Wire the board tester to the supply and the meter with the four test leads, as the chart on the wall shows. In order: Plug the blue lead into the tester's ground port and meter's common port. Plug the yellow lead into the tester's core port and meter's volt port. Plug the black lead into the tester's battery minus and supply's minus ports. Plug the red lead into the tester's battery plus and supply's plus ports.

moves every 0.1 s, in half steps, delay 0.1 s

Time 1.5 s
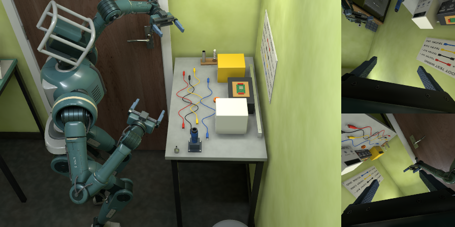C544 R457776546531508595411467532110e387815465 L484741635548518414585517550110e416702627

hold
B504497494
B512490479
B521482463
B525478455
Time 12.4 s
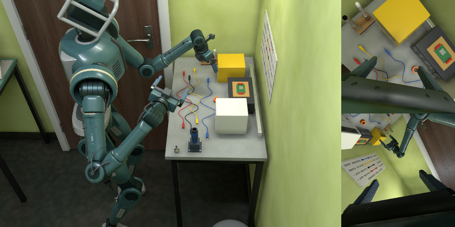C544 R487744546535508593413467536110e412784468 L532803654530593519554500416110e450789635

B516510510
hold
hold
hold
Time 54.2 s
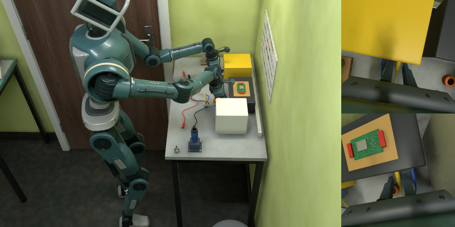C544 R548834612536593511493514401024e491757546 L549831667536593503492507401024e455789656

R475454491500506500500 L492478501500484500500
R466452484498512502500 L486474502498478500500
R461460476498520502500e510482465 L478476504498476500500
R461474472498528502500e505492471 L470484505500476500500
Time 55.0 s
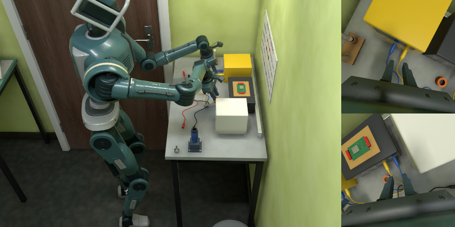C544 R534822604535594499466512407024e495751534 L540825669534593512521505402024e448795652

R462506462496538504500 L456502507500474500500
R462504462496538504504 L456502507500474500504
R463504460496538504500 L456500507498474500500
R463504458496538502507 L456500507498474500503
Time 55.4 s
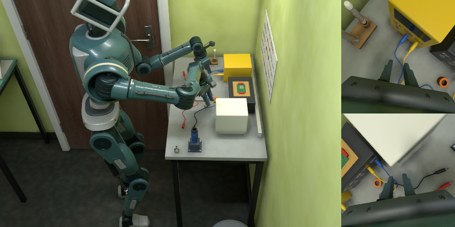C544 R526823595531594488441509420024e494752531 L530825670532593518539504408029e442799650

R463504458496540502500 L456500507500474500500
R465504460496540504505 L454500507500476500500
R463504460496538504500 L454500507500476500500
R463504458496538504500 L456500507498474500500
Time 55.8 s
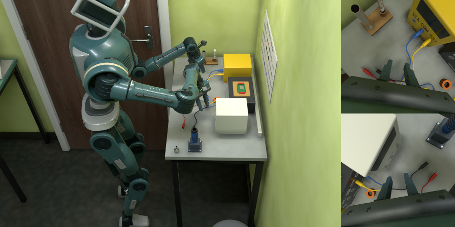C544 R518824587524595478420506440032e494754526 L521825672529593522556503417032e435802646

R463504460496538504500 L456500507498474500500
R465504460496538504500 L456502507500474500500
R466508462496536502500 L458504505500474500500e473508493
R468512463496534502500 L462506504500476500500e474508503
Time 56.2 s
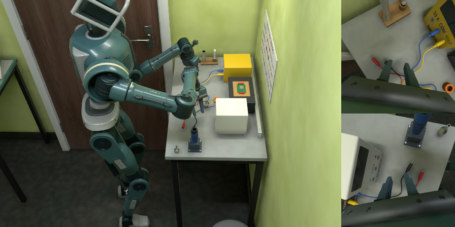C544 R510825578514595470407502465032e492757521 L511825673525593526570501429032e429804643

R470514469496530504500 L470510505500478500500e480506502
R477516474498524502500 L478512504498482500500e485504496
R488520485500514500500 L488512501498486500500e492502499
R495524494 L496510500500492500500e495500507
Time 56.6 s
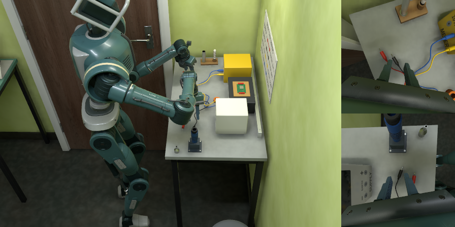C544 R504827571505594466401500486032e490760517 L505827674521593529581500441032e425805643

R500518500 L500508500500496500500e497500506
R500510502
L500502500
hold
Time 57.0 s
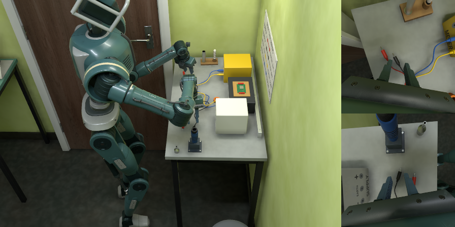C544 R503831571504594466401500488032e489761517 L504829674520593530583500445032e424806644

hold
hold
R500502500 L500502500502490500500
R500504500 L500504502502480500496e506498501
R500508500498500502500 L500508502502472500500
